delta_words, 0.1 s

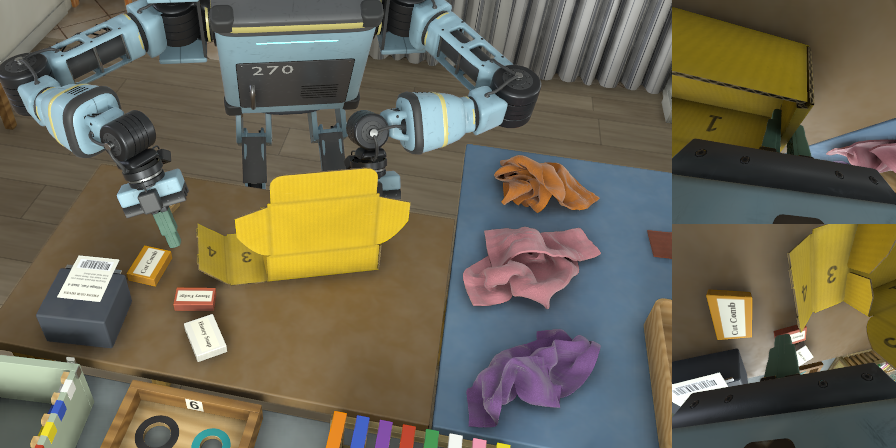R -275 942 915, 30 91 -30, 95 -26 16, 0. L 95 995 987, 8 88 -47, 99 0 16, 9. Camera 1033, 2 70 72, 100 -2 0

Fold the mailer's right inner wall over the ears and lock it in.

R right 1 down 22 away 1 tipright 1 L right 0 close 2
